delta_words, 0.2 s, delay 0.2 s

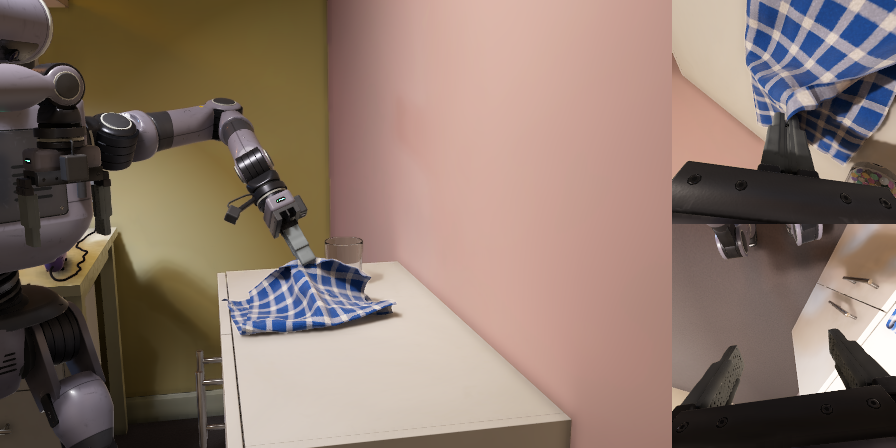R -390 203 974, 0 100 0, 70 0 72, 94. L -60 312 1232, 48 77 -41, -16 54 83, 2. Camera 1207, 0 20 98, 100 1 0

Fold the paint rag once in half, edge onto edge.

R right 0 L left 14 down 9 away 4 tipnear 1 ccw 4 tipleft 1 close 2
